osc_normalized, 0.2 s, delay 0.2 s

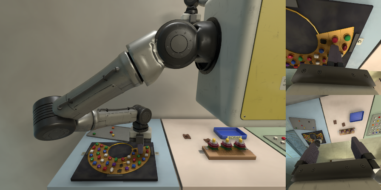R 525 46 568, 0 0 -100, 0 -100 0, 94. L 260 312 40, 0 0 -100, -11 -99 0, 0. Camera -340 317 456, 97 -2 -25, -2 -100 1

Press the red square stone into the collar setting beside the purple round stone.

[0.000, 0.000, 0.000, 0.000, 0.000, 0.000, -1.00, 0.143, 0.124, 0.040, -0.002, -0.003, -0.084, 0.55]
